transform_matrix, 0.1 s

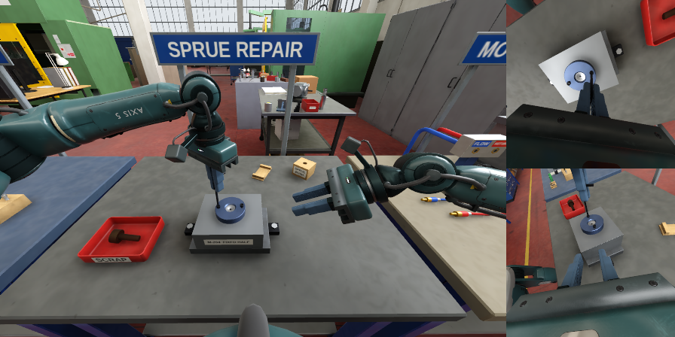R 379 -100 168, 19 81 -55, 97 -22 0, 30. L 433 88 176, 2 -1 -100, 61 79 0, 4. Base. Head 0 34. Camera 118 0 440, 82 0 -57, 0 -100 0
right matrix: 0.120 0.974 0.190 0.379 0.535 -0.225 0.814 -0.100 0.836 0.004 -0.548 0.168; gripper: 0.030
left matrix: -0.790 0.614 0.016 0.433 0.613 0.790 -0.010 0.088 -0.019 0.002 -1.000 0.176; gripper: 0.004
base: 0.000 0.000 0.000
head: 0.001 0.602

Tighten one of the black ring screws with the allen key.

left matrix: -0.882 0.472 0.018 0.433 0.472 0.882 -0.007 0.089 -0.020 0.002 -1.000 0.183; gripper: 0.000
head: 0.003 0.600
